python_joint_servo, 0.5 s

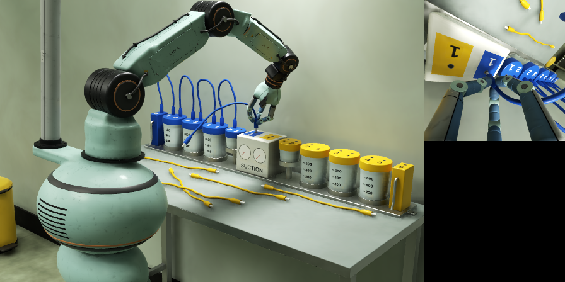R joints 8 52 64 31 65 -108, 645 29 191, 4 46 -89, 6 89 46, 8, tips 0 -14 145, 10 4 146, -10 5 145. Torso joints 315. Base. Camera -983 -1177 676, 73 63 -27, 66 -75 0
arm.servo_j([0.132, 0.909, 1.114, 0.543, 1.126, -1.891])
arm.gripper.move(0.008)
arm.move_thumb(0.000, -0.014, 0.145)
arm.move_index(0.010, 0.004, 0.146)
arm.move_middle(-0.010, 0.005, 0.145)
torso.move(0.315)
base.move(0.000, 0.000, 0.000)

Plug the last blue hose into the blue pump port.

arm.servo_j([0.122, 0.941, 1.079, 0.543, 1.124, -1.881])
arm.gripper.move(0.017)
arm.move_thumb(0.000, 0.008, 0.132)
arm.move_index(-0.018, -0.011, 0.123)
arm.move_middle(0.017, -0.010, 0.123)
